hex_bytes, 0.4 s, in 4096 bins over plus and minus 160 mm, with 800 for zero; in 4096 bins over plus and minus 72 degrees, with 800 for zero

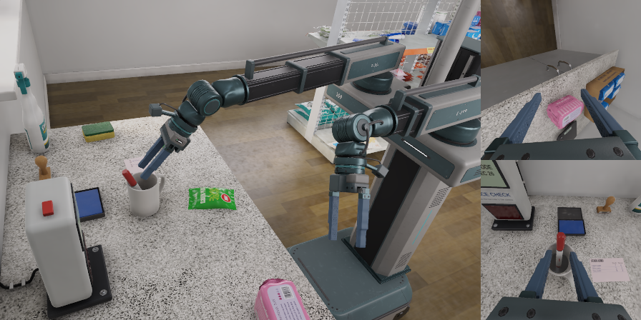R -187 558 709, -59 78 -21, -34 0 94, 36. L 285 554 520, 0 77 -64, 33 -61 -72, 80. Camera 1589, 6 58 81, 99 -10 0

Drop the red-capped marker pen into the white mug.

6D27FF5337FC9147FC0088048007FF800800800000
